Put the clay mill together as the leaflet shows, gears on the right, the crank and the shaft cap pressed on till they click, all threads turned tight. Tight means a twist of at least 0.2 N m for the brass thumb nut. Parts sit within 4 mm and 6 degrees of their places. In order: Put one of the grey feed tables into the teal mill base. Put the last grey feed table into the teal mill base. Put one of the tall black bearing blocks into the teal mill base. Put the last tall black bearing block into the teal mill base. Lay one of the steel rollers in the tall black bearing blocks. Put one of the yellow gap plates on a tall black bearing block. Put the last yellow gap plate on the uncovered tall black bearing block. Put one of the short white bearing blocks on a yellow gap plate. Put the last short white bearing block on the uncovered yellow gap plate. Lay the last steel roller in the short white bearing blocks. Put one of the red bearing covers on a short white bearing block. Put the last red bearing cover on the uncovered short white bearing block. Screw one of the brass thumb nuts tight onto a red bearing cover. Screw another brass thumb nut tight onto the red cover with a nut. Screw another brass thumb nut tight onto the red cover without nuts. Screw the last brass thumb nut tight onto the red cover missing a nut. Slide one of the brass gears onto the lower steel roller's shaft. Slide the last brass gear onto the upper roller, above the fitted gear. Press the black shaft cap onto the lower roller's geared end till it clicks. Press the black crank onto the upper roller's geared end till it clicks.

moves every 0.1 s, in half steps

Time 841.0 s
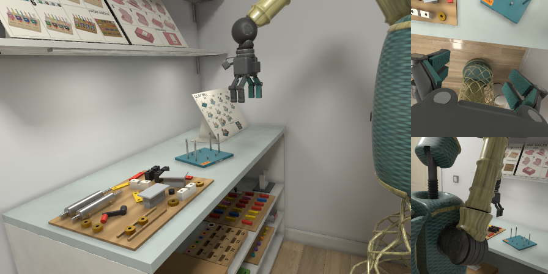C514 R535530497499600499562501579112e632402508

hold
B500500502
B500500507
B501500514
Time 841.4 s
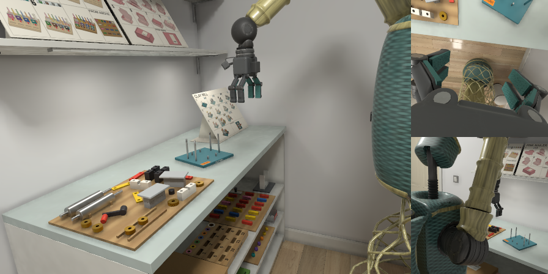C514 R534530496499600499561501579112e632402508

B501500522
R499500498 B501500529
B502500536
B502500542
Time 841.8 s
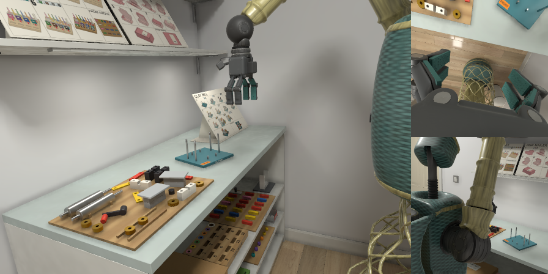C514 R529530483499600499553501585112e625402505

B502500549
B502500554
R499500498 B503500560
B503500566
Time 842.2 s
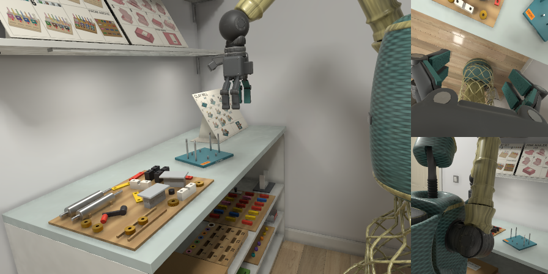C514 R522530459500600499538501592112e614402498

B503500570
R500500498 B503500574
B504500577
B504500580
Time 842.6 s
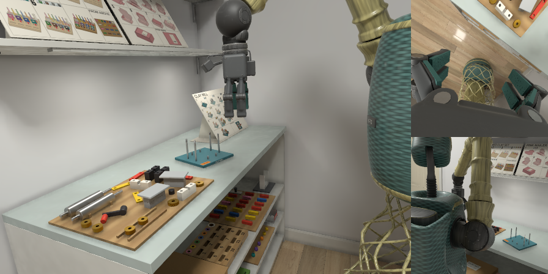C514 R519530426500600499517501599112e601402485

B504500583
R502500499 B504500584
B504500585
B503500585
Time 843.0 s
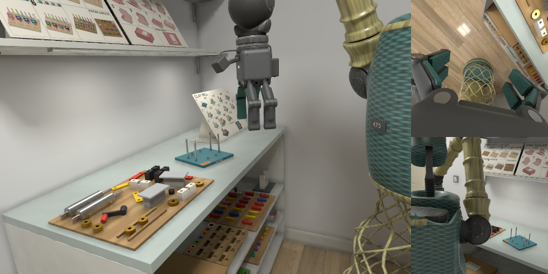C514 R525530389500600499492501600112e589402467

B504500585
B504500584
B504500583
R500500500 B504500581
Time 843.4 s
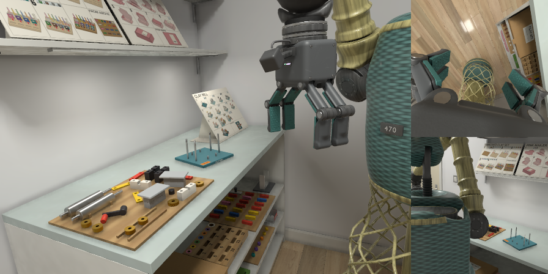C514 R540530356500600499467501594112e583402446

B503500577
B503500574
B504500570
B503500566
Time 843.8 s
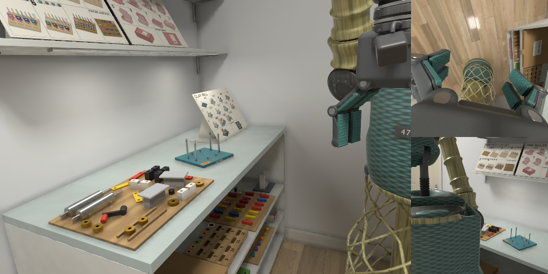C514 R559530330500600499447501585112e581402427

B503500561
B503500555
R500498502 B502500549
B502500543
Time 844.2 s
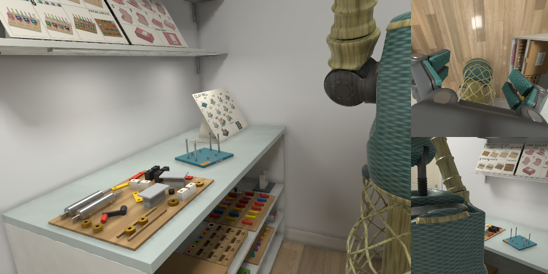C514 R576530314500600500434501575112e583402413

R500500502 B502500537
B502500530
B501500523
B501500516
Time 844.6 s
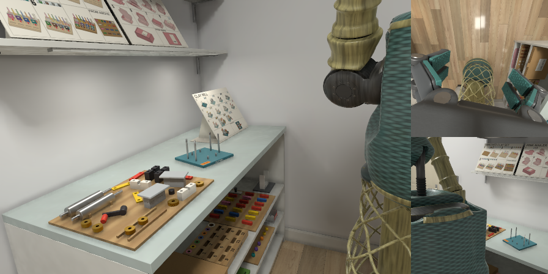C514 R586530307500600500428501570112e585402406

R497498503 B500500508
B502500502
B508500500
B516500500
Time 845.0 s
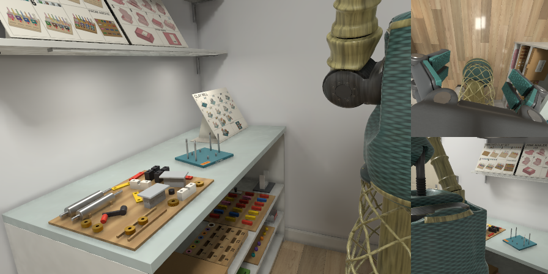C514 R586530306500600499428501569112e584402404

B525500500
B533500500
R499502498 B541500501
B548500501
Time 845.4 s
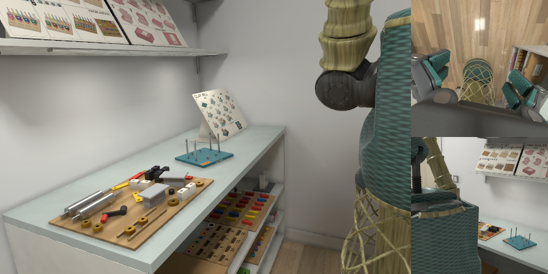C514 R575530295500600499428501569112e575402394

B554500501
B560500501
B564500500
B568500500
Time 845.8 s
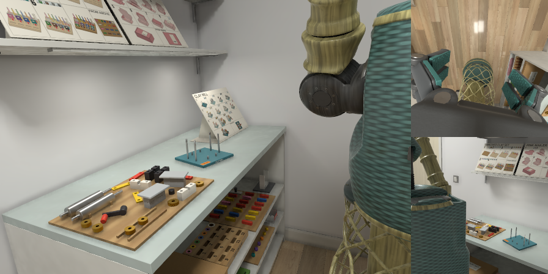C514 R557530275500600499428501569112e557402376

B570500500
B572500500
B572500500
B570500500
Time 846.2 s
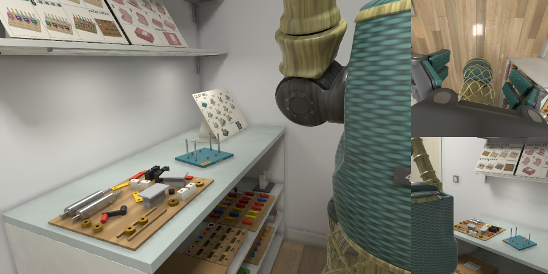C514 R536530253501600499428501569112e537402353

B568500500
B565500500
B560500500
B555500500
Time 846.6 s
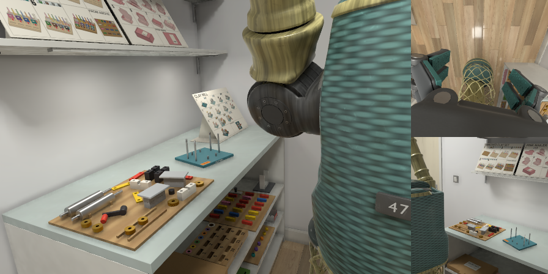C514 R517530233501600500428501569112e517402333

B549500500
B542500500
B534500500
B526500500
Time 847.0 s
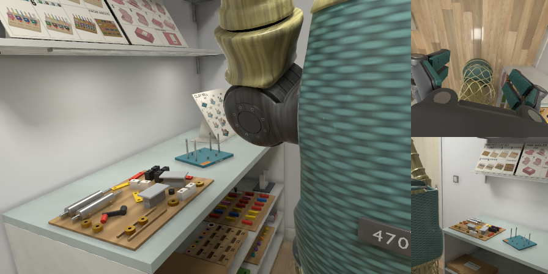C514 R505530221501600500428501569112e505402320

B518500500
B509500499
B502500497
B499500492
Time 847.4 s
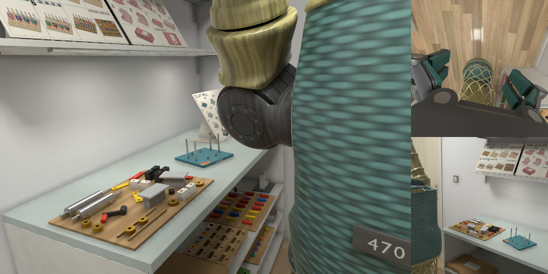C514 R503530219501600500428501569112e501402316

B499500486
B500500479
B500500473
B499500467
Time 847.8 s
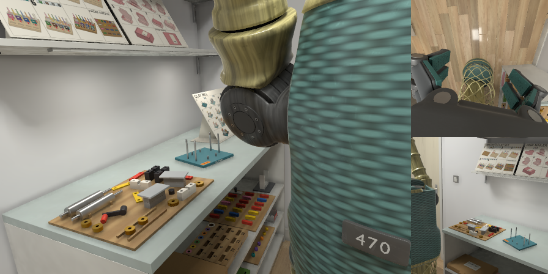C514 R494530224500600499433501574112e500402321

R500498502 B499500461
R500498502 B500500455
B500500450
B500500445
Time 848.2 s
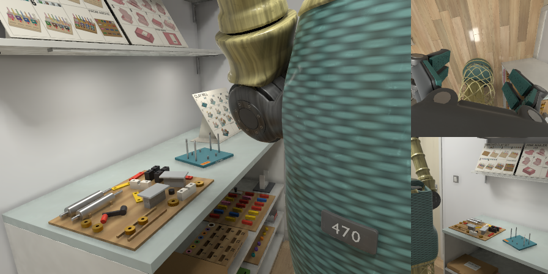C514 R478530237500600499444501583112e497402331

B500500440
R501498502 B500500435
R500500502 B500500431
B500500427
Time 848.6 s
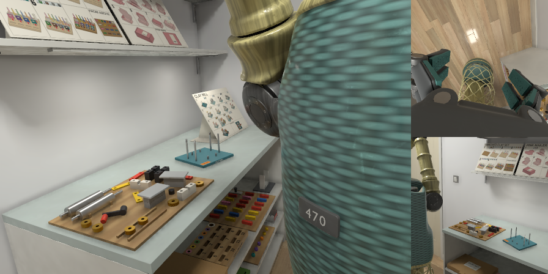C514 R458530259500600499461501592112e495402347

B500500424
B500500421
B500500418
B499500416
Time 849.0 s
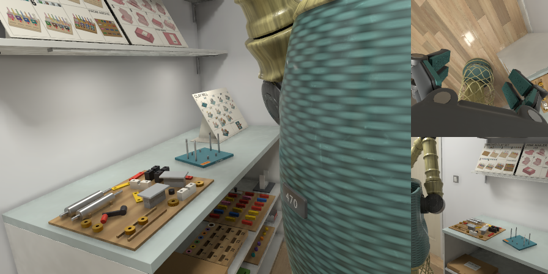C514 R440530290500600499484501599112e498402366

B499500415
B500500414
R500500500 B500500414
B500500415
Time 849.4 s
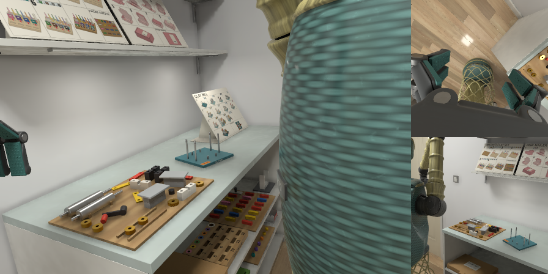C514 R431530327500600499510501599112e505402386

B500500415
B500500415
B500500418
B500500419
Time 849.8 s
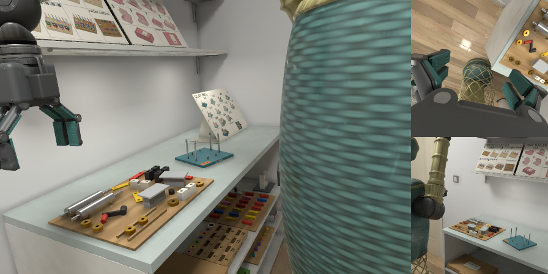C514 R430530364500600499534501594112e517402403

B500500422
B500500425
B500500428
B500500431
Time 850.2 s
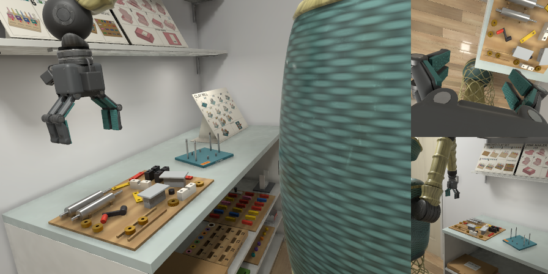C514 R438530396500600499554501584112e532402415

B500500437
B500500441
B500500446
B500500452
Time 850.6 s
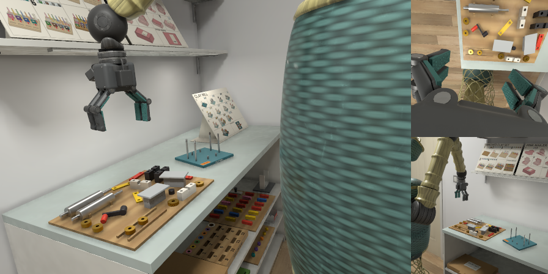C514 R448530420499600499568501573112e545402422

R499498498 B500500457
B500500463
B500500469
B500500475
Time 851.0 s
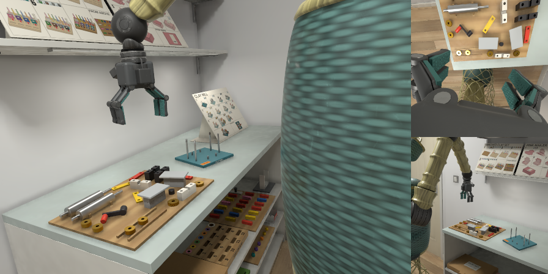C514 R457530433499600499575501566112e553402425

B500500481
R499500498 B500500488
B500500494
hold
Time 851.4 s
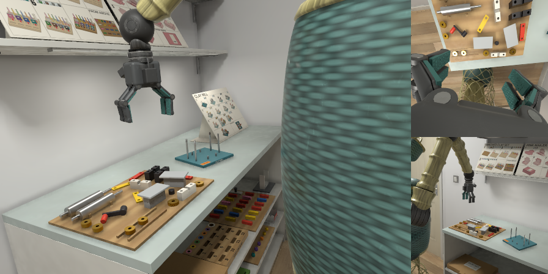C514 R459530436499600499577501563112e556402426

hold
hold
Re506504526
Re513512559
R500500500e515518575
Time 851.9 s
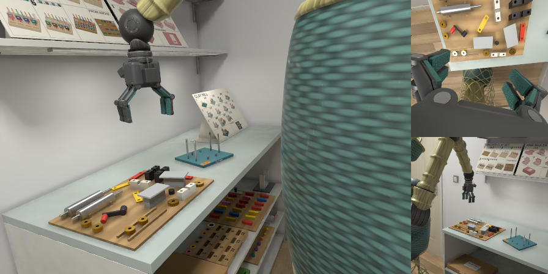C514 R459530436499600500577501563112e558403432

Re514522579
Re514526579
Re512530579
Re510534580
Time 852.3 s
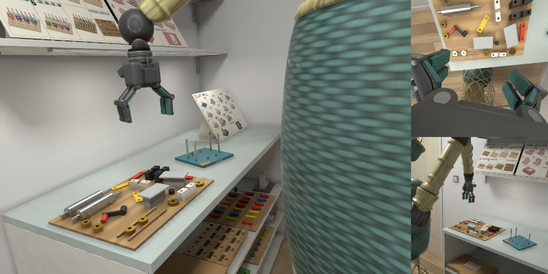C514 R459530436499600500578501563112e560409448

R500500500e510538580
Re508544580
Re508548578
Re506552578
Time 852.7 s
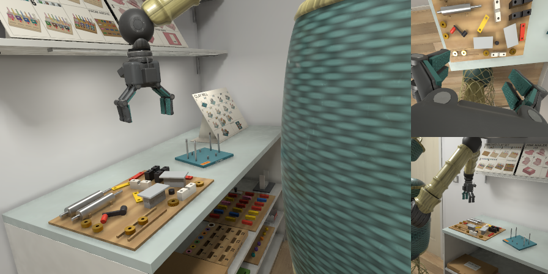C514 R459530436499600500578501563112e562418465

R500498500e503556575
Re501560572
Re500564570
R499502498500498500500e497570567
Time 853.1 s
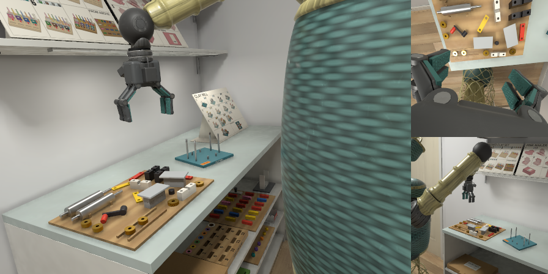C514 R459530436499600500578501563112e563431481

R499500498e494564558
Re496538534
hold
hold
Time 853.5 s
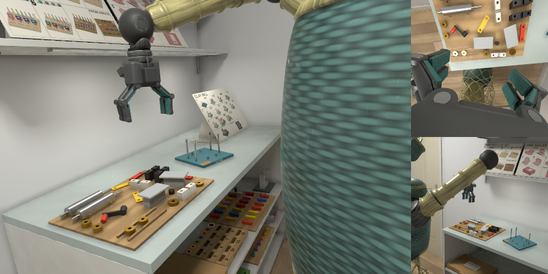C514 R459530436499600500577501563112e562439489

hold
hold
R502510511500496500497
R505522522500490500490
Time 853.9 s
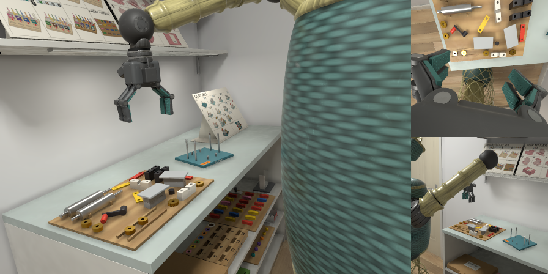C514 R459530437499600500577501564110e562440489

R508536537500482500500
R509548549500474500492e514542538
R512560560500470500500e518554547
R515568569500466500490e522558548
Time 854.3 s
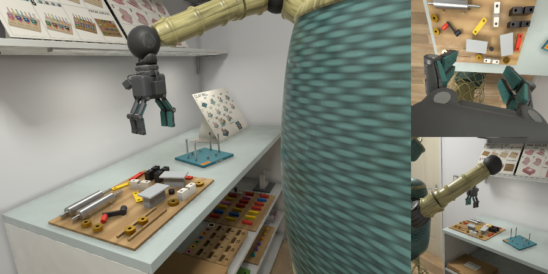C514 R461541447500600500564501577093e565448497

R514570571500464500500e524558547
R514570571500464500491e523558542
R514570571500464500500e523556540
R515570569500464500494e524554537
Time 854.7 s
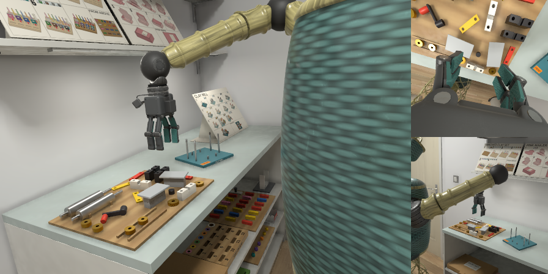C514 R465556463500600499541501591075e570461506

R514566563502470500500e522548530
R513560550502476500500e517542525
R506548528502486500500e505532515
R501540513502494500500
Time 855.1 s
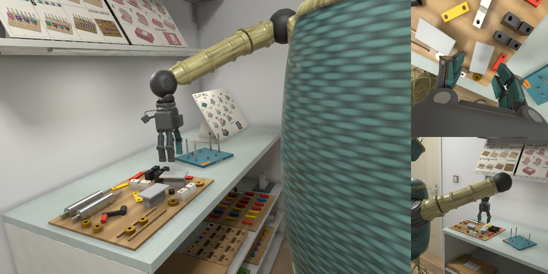C514 R467569474500600499524501597069e573470512

R500524502500498500500
hold
hold
hold
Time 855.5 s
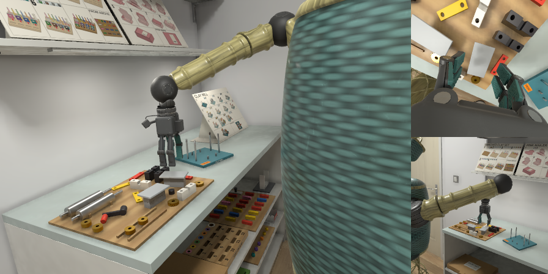C514 R467572474500600499523501597069e572472512

hold
R500516500
R500532500502500500500
R500546500
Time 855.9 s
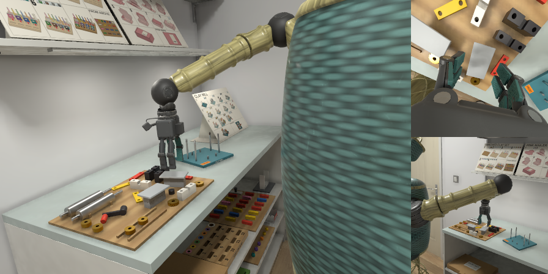C514 R467576474500600500523500597069e571473512

R500548500e490524506
R500542500e492528508
R500530500
R500516498
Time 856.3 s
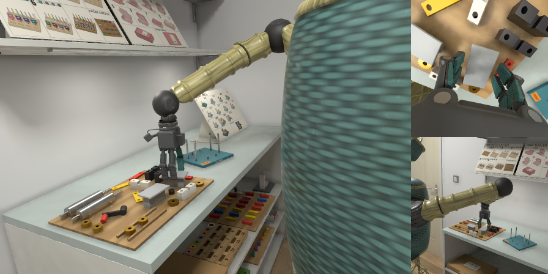C514 R467585474500600500523500597069e569478513

hold
hold
R500498500500500500460
R500498500500500500460
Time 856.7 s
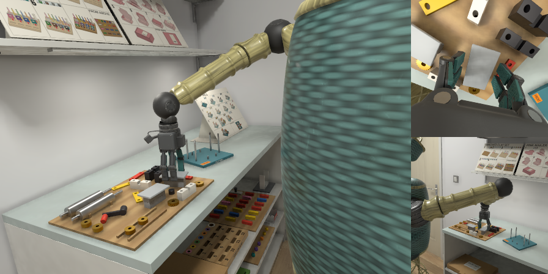C514 R468585474500600500523500597067e569478513

R498500500500500500460
R499500498500500500460
R500500498500500500490
R500500500500500500490
R500500500500500500490
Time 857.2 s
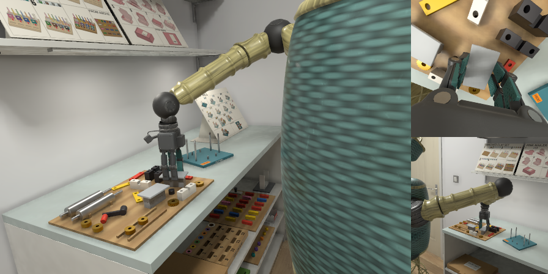C514 R467585474500600500523500597051e569478513

hold
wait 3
R501482504500498500500
R505464514500494500500
R515454534500488500500e541486508
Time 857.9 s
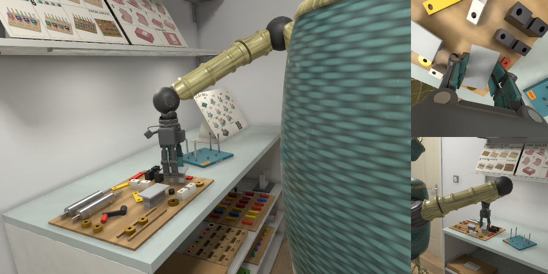C514 R468580476500600500520500598051e571475513

R526458557500480500500e556498515
R533460580498474500500e568502518
R534460590500470500500e570502517
R534458592500468500500e569502514
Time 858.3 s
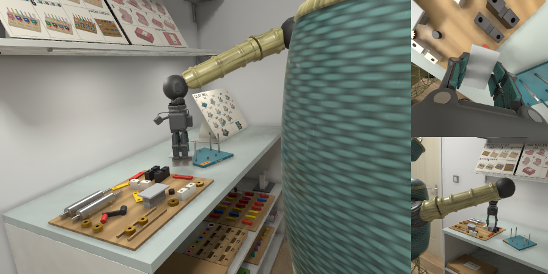C514 R475572493499600500500500600051e585476516

R536456591500468498500e563500511
R536458591500468498500e559502510
R536462593502468500500e555506509
R533466596502468500500e548508507
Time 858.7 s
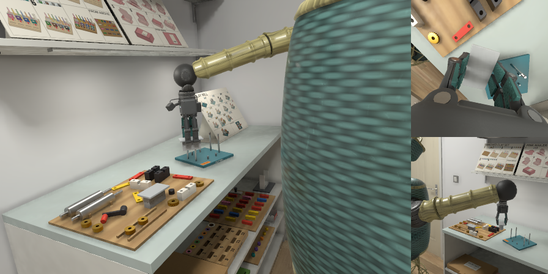C514 R483563513500600499475501597051e598476519

R528468597502466500500e540510505
R522474600500466498500e528512504
R515482600500466498500e513514505
R506494604502466500500e501518506
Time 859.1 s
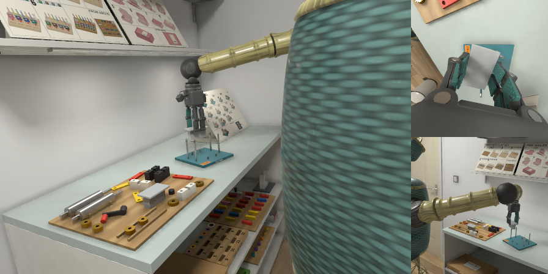C514 R488558535500600499452501587051e604479520

R496506604502466500500e490524506
R485520599502468500500e470530507
R477536587502472500500e459534507
R479556561502482500500e466536506
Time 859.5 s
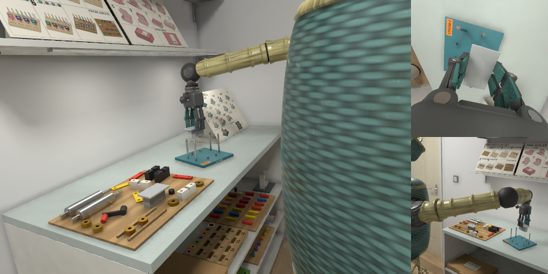C514 R486564556501600498434502575051e599486522

R486568534504490501500e474536506
R491562512504494501500e486530505
R494546501502498500500
R497526497
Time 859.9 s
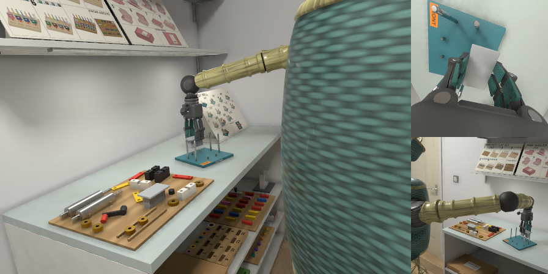C514 R484576559501600500431501572051e595492523

R499508498
hold
hold
R501506496
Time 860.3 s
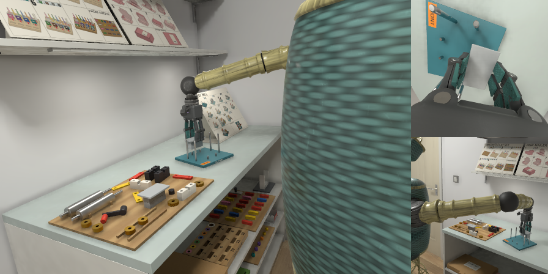C514 R484577559500600500431500572051e595492523

R501512496
R501516496
R499514498
R499516498
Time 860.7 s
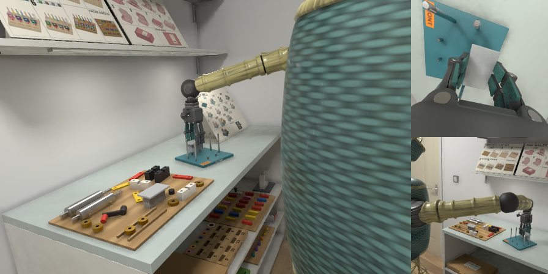C514 R484580558500600500431500572051e595493523

R498516500
R502518500
R500518498
R499510498
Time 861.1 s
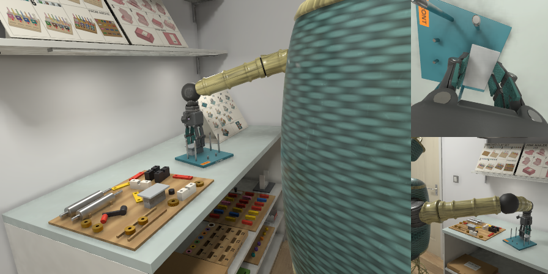C514 R484584558500600500431500572051e595495523

R499502498
hold
hold
R500500498500500500511
hold
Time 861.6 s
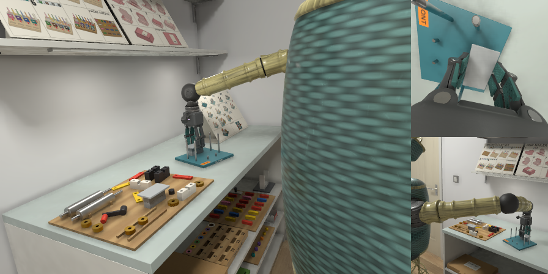C514 R484584558500600500431500572055e594495523

hold
hold
R498488500e502502500
R498468500e504494499
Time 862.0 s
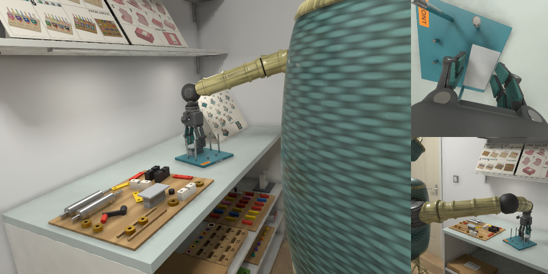C514 R484583558500600500431500572062e595495523

R499444494e507480497
R498424483
R491428459500498500500
R482454428500494500500
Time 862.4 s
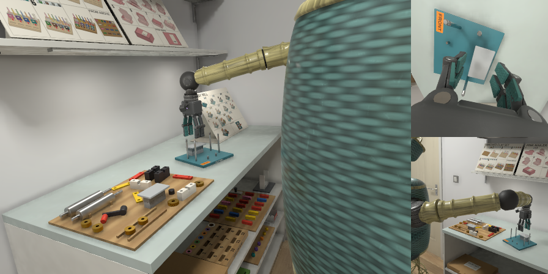C514 R483570554500600500431500572062e596489522

R475484406500492498500e493482494
R475500397500494498500e489488495
R475504396498494500503e484490496
R475504396498494500500e481490495
